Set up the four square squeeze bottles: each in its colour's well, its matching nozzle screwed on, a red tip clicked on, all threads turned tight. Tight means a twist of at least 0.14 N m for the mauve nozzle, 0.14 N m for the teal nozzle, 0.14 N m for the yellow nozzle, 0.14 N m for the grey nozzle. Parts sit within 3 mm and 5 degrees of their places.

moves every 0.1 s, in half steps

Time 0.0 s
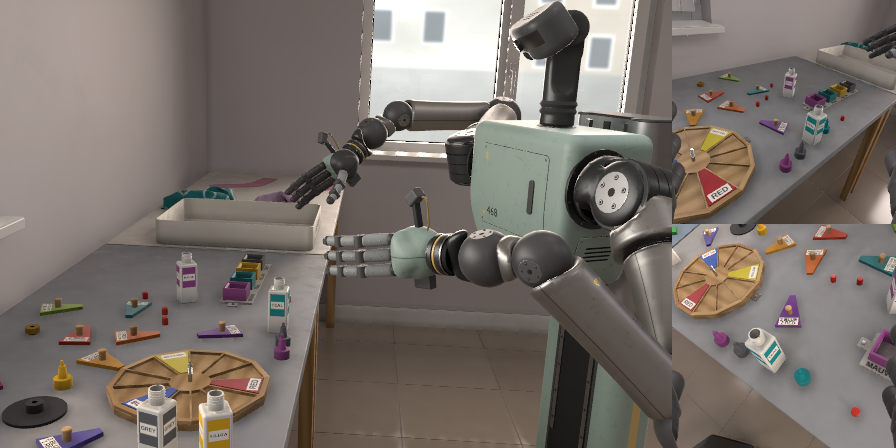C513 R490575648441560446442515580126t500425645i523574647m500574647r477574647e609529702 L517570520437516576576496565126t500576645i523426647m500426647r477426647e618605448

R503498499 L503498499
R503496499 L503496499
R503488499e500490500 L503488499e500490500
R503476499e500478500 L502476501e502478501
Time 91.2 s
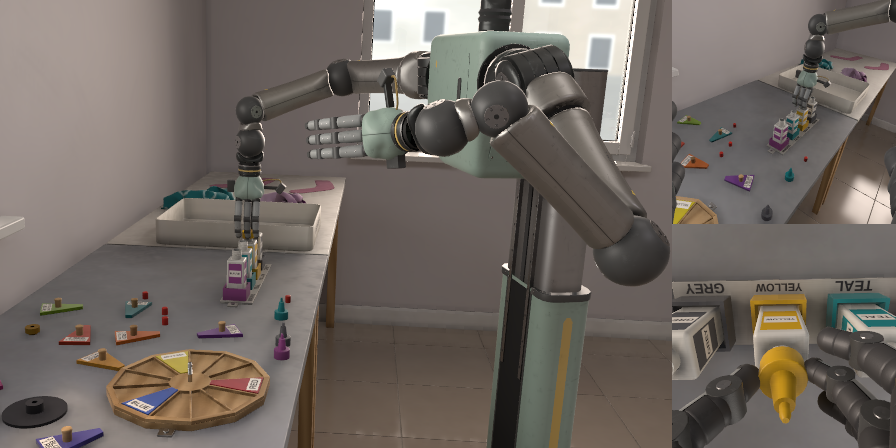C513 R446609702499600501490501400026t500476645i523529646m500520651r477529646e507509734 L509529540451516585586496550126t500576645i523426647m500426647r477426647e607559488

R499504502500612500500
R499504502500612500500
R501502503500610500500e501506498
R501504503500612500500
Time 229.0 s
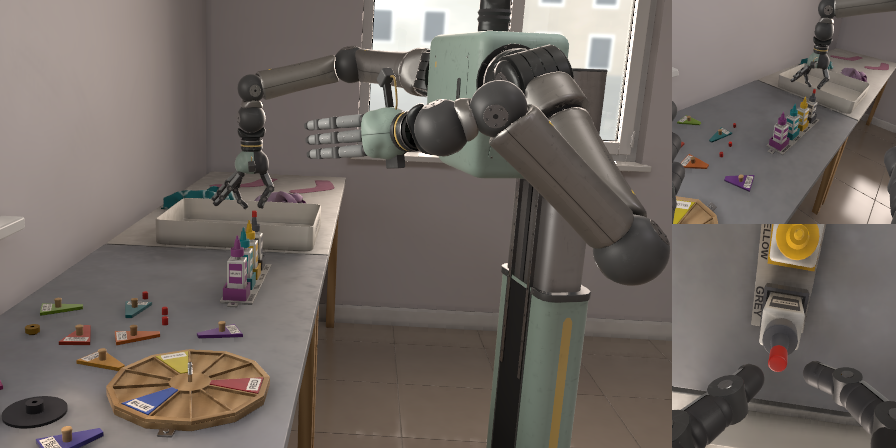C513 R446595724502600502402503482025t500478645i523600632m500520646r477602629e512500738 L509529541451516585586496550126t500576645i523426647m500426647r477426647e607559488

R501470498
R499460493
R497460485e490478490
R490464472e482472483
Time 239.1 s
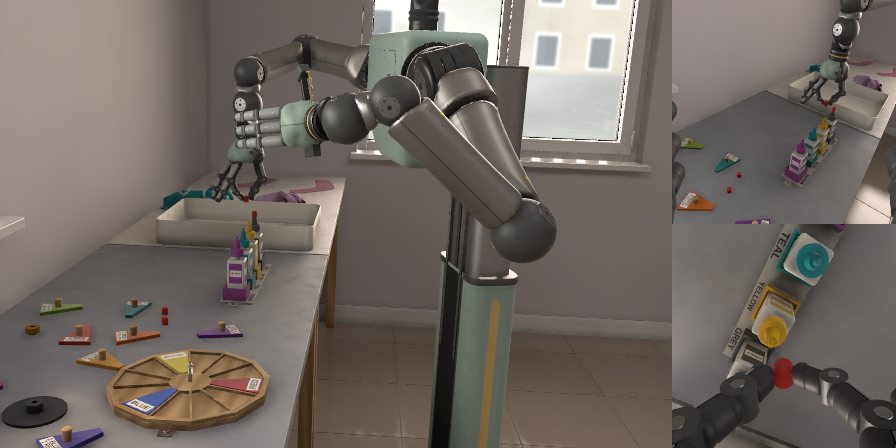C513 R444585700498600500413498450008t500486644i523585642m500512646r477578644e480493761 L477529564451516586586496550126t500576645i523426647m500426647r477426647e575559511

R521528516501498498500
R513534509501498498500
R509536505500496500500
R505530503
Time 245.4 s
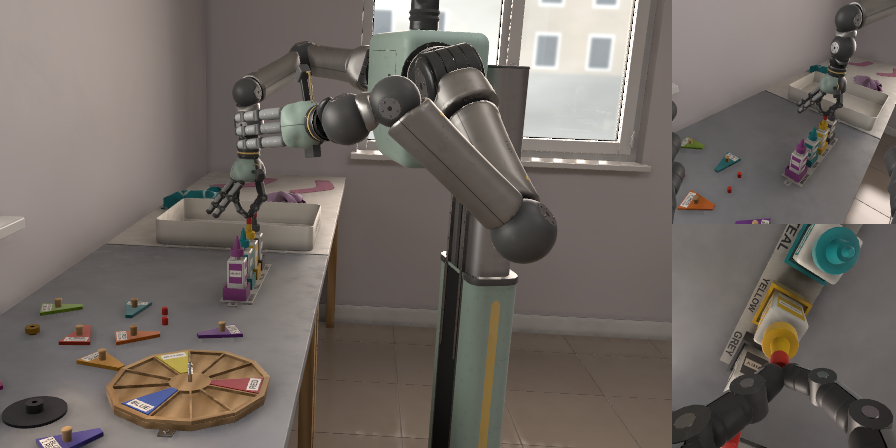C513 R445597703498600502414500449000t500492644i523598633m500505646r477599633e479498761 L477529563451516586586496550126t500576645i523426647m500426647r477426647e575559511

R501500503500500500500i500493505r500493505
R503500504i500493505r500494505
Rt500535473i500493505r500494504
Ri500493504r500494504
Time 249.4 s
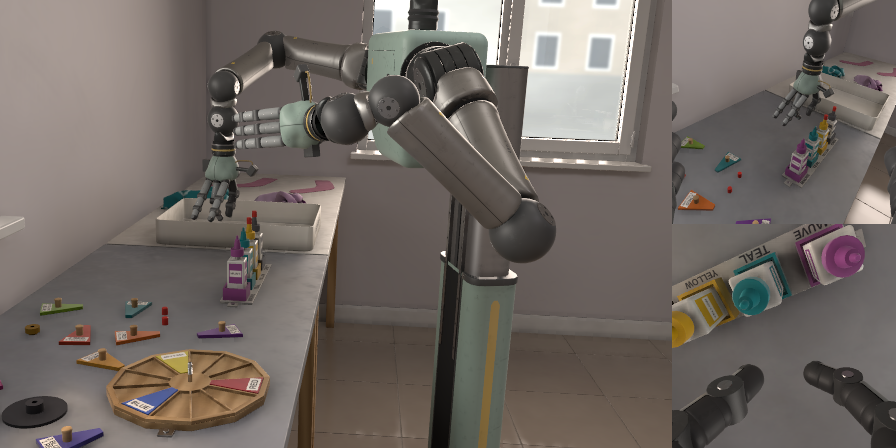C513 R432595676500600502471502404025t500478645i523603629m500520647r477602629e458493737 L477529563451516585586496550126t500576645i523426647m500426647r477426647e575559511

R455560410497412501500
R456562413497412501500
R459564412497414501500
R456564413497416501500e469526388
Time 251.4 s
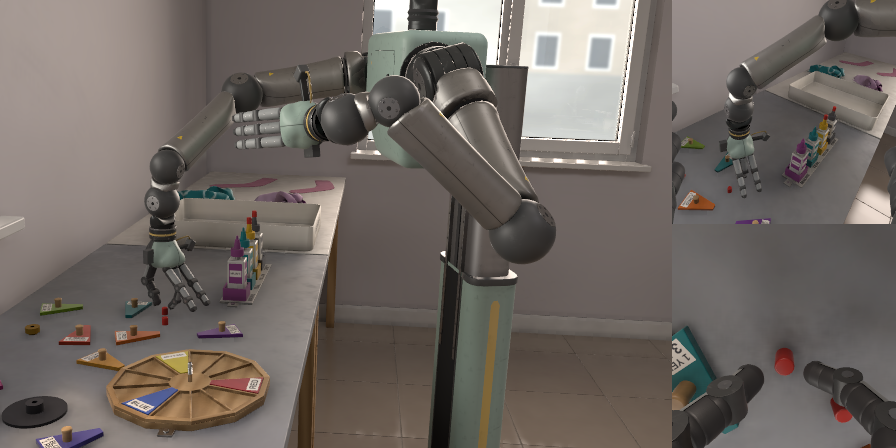C513 R407636629499600500588500452025t500478645i523603629m500520647r477602629e446520677 L477529563451516586586496550126t500576645i523426647m500426647r477426647e575559511

R503516504
R502506501
hold
hold
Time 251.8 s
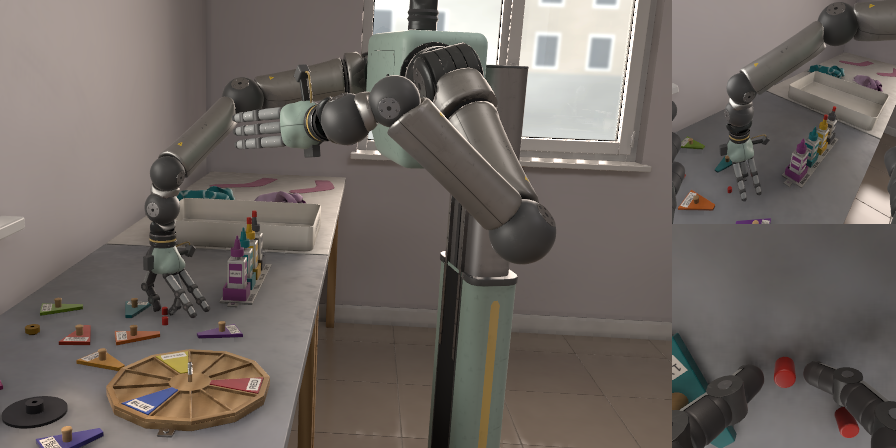C513 R407638629499600500588501452025t500478645i523603629m500520647r477602629e447522676 L477529563451516586586496550126t500576645i523426647m500426647r477426647e575559511

hold
R503498504t500503500m500497500
Rt500504500m500495500
R503498504t500504500
R503498504500502500500t500504500m500495500
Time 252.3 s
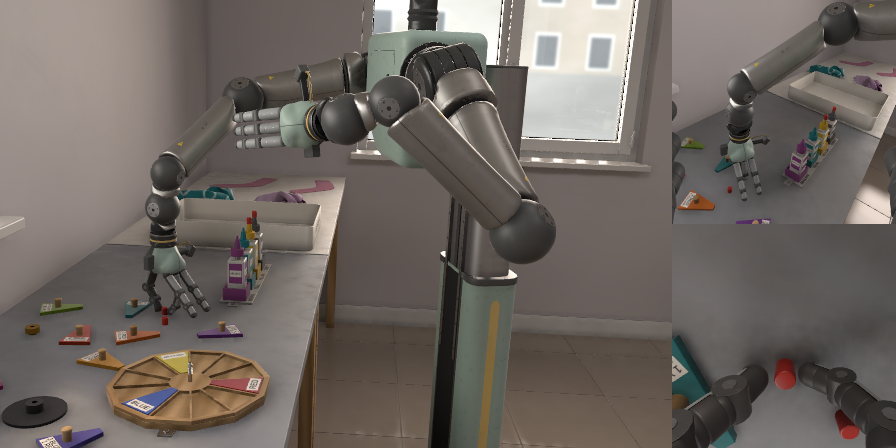C513 R407638630499600500588501452019t500481645i523603629m500517647r477602629e447522677 L477529563451516586586496550126t500576645i523426647m500426647r477426647e575559511

Rt500504500m500495500
Rt500504500
Rt500504500
R504494502t500503499i500499500m500493498r500499501
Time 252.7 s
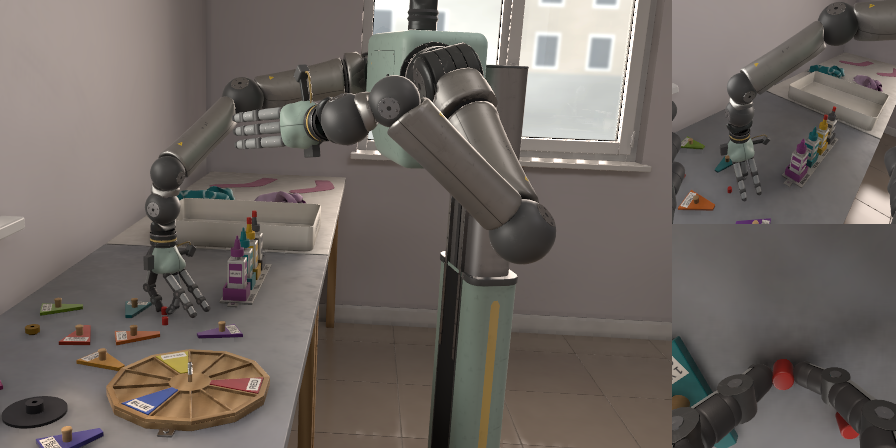C513 R407638630499600500587501451012t500484645i523603629m500513647r477602629e447522677 L477529563451516586586496550126t500576645i523426647m500426647r477426647e575559511

R504476502t500507497i500496503m500486494r500495504
R503454504t500511495i500494505m500480490r500494505
R508422511500498500500i500494505m500482491r500494505
R517398523500492500500t500512495i500494505m500482492r500494505
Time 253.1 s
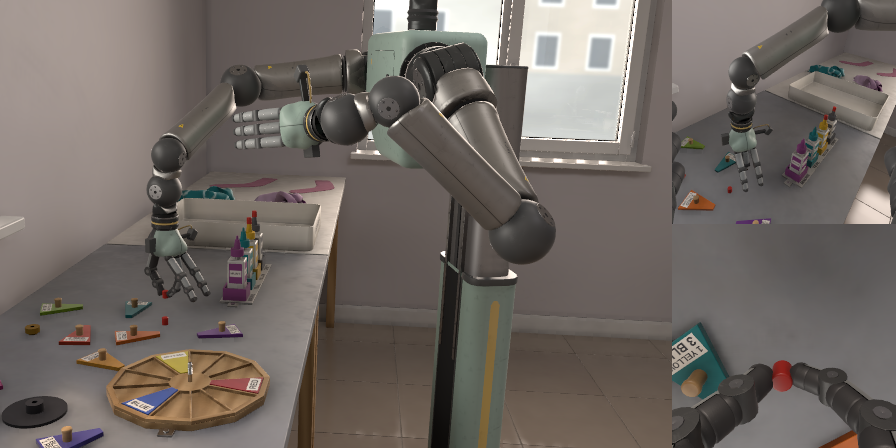C513 R408629630499600500588501452008t500485644i523597633m500511646r477597634e445515682 L477529563451516586586496550126t500576645i523426647m500426647r477426647e575559511

R530394541500488500500i500494505r500494505
R544404558500486500500i500493505r500493505e498420580
R552414571500484500500i500493504r500494504
R558424581501484498500
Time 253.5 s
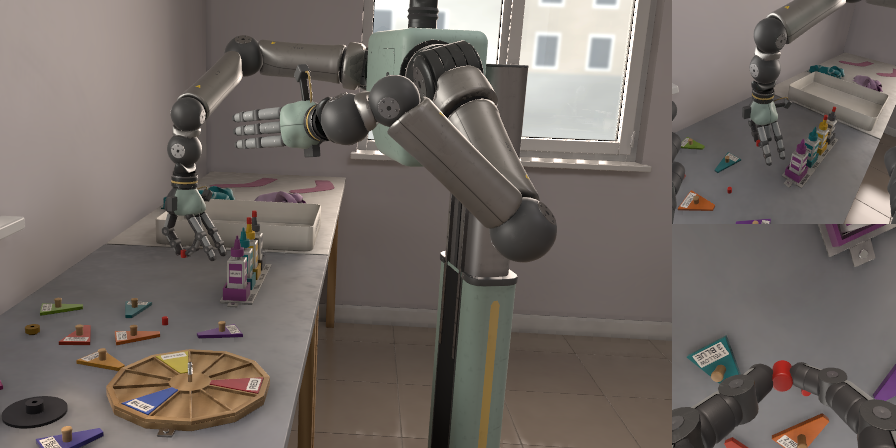C513 R418605644498600500593502463008t500485644i523588640m500511646r477589640e444497700 L477529563451516586586496550126t500576645i523426647m500426647r477426647e575558511

R561434585501484498500i500495503r500496502
R563440586501484498500i500493504r500496502
R566446588501484498500
R569450592501484498500r500496502
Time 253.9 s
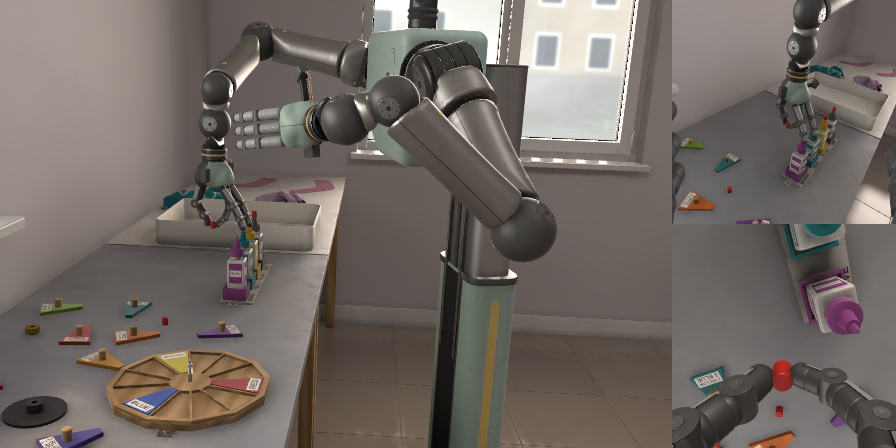C513 R431593663498600500597502475008t500485644i523582644m500511646r477585642e451488723 L477529563451516586586496550126t500576645i523426647m500426647r477426647e575558511

R567460591501484498500i500497501r500496502
R563472586501486498500e553484583
R548488567501492498500i500498501r500496502
R533502545501494498500
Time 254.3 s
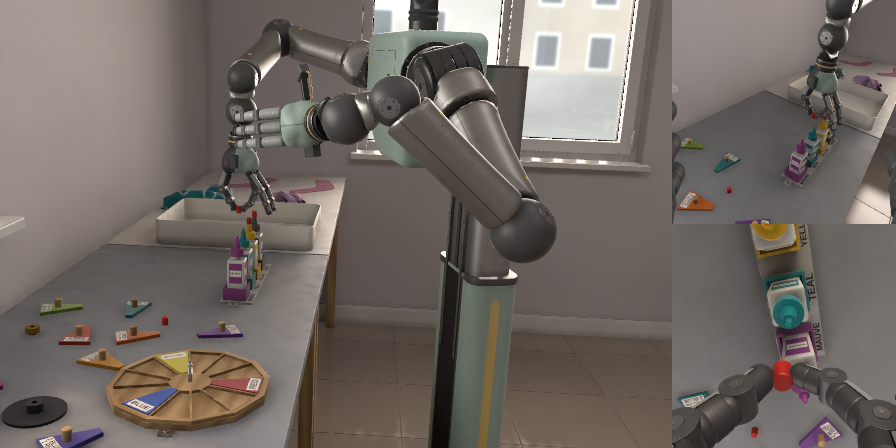C513 R443588679498600500599502483008t500485644i523579645m500511646r477581644e463485742 L477529564451516586586496550126t500576645i523426647m500426647r477426647e575559511

R520514527
R511520513501498498500
R507522508
R506522506
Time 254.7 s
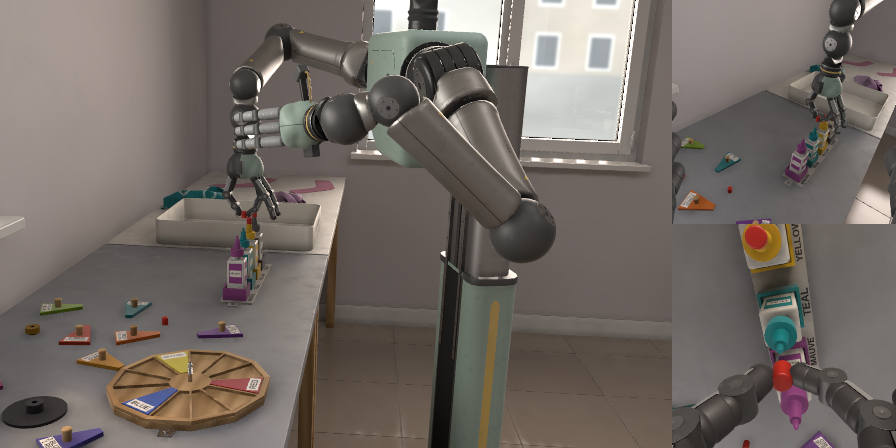C513 R445592682499600501599501485008t500485644i523579645m500511646r477579645e465487745 L477529563451516586586496550126t500576645i523426647m500426647r477426647e575559511

R504520505
R501516503
hold
hold
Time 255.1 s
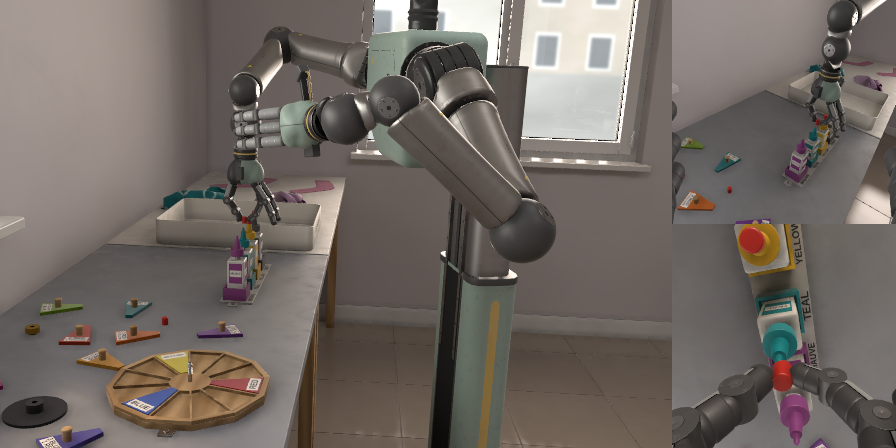C513 R446595682499600501599501485008t500485644i523579645m500511646r477579645e464489744 L477529564451516586586496550126t500576645i523426647m500426647r477426647e575559511

R503498499
hold
R502500501
R498502499499498502500
R496506498
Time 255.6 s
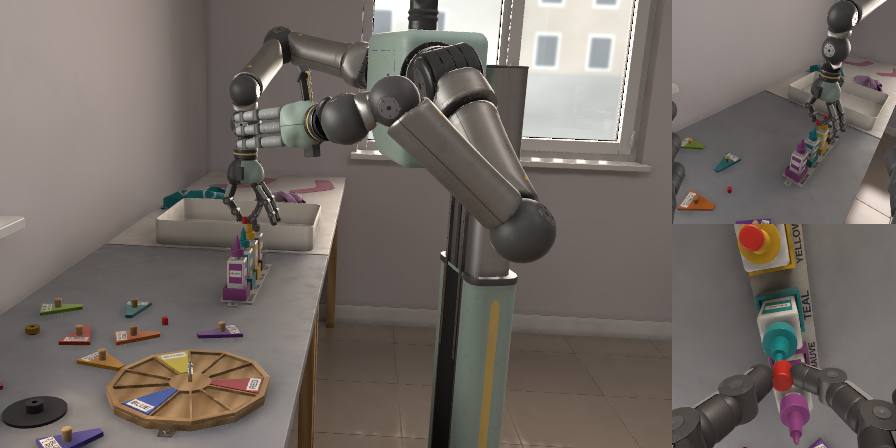C513 R446596682499600501599501485008t500485644i523579645m500511646r477579645e464490744 L477529564451516586586496550126t500576645i523426647m500426647r477426647e575559511

R498508499499498502500e500516504
R502510501e501522507
R504510502
R502510501
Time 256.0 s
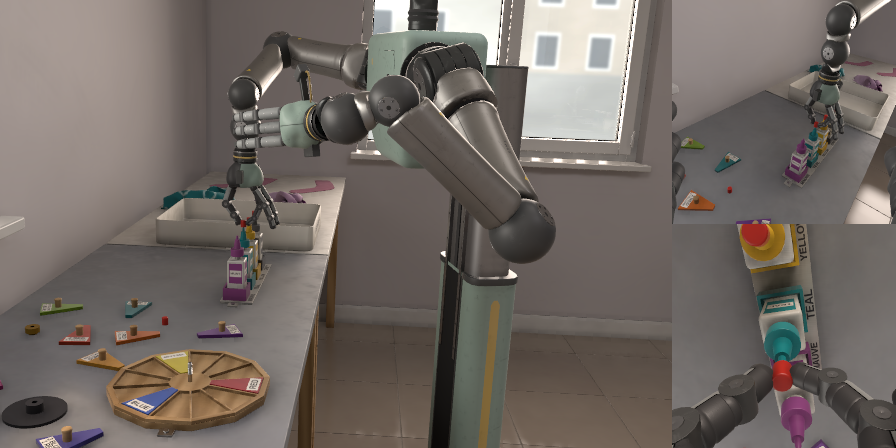C513 R445598682498600500599502486008t500485644i523579645m500511646r477579645e464493745 L477529564451516586586496550126t500576645i523426647m500426647r477426647e575559511

R502512501
R502510501
R502508501
R502508501
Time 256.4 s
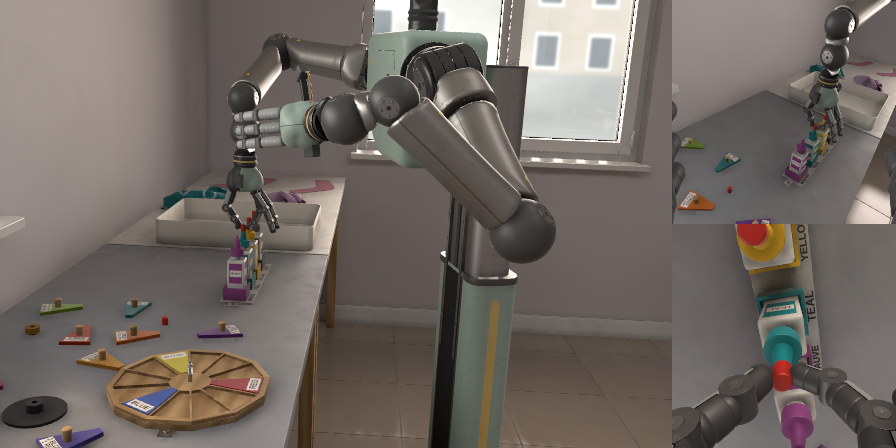C513 R445600682498600500599502486008t500485644i523579645m500511646r477579645e463494744 L477529563451516586586496550126t500576645i523426647m500426647r477426647e575559511

hold
R502498501
hold
hold
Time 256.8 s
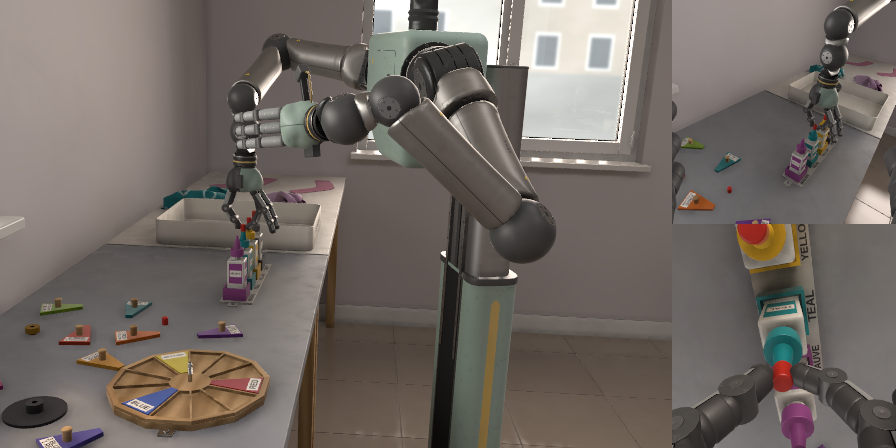C513 R445600682498600500599502486008t500485644i523579645m500511646r477579645e463494744 L477529564451516586586496550126t500576645i523426647m500426647r477426647e575559511

hold
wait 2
Rt500510496i500499500m500485494r500499500
R503500504500502500500t500504499m500494498
Rt500499500i500501500m500499500r500501500
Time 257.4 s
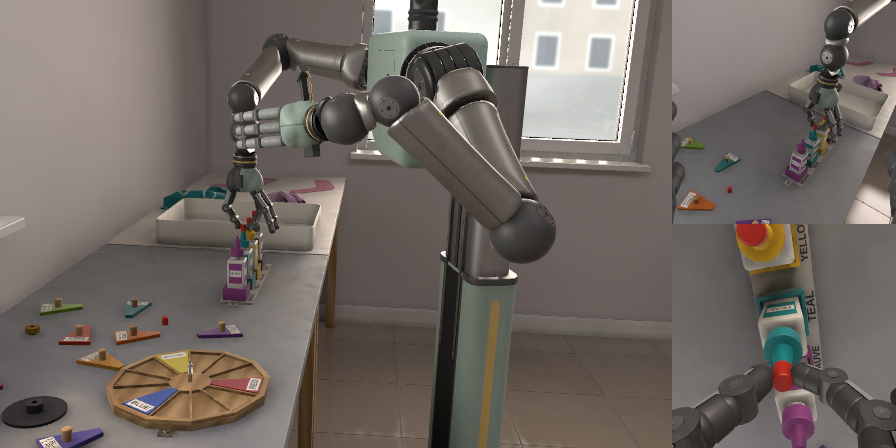C513 R445600682498600500599502485009t500485644i523578645m500512646r477578645e463494745 L477529563451516586586496550126t500576645i523426647m500426647r477426647e575559511

R502500501i500501500m500501500r500501500
R503498499500498500500t500499500
R502496501m500501500
R502492501t500498500m500502500
